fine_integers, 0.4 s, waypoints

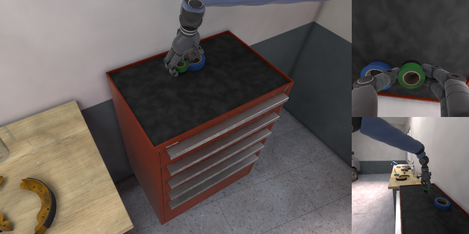R 1076 -164 86, 19 -1 -98, 4 100 0, 49, tips 0 -35 176, 15 37 178, -15 35 178. Camera 450 366 757, 49 -40 -77, -62 -78 1
107572,-16410,8631,602,29484,-40,4865,0,-3511,17627,1517,3659,17800,-1517,3549,17811

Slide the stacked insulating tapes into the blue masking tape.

112555,-24970,8497,716,29300,-30,3419,0,-985,16805,1517,1586,17298,-1517,1379,17224
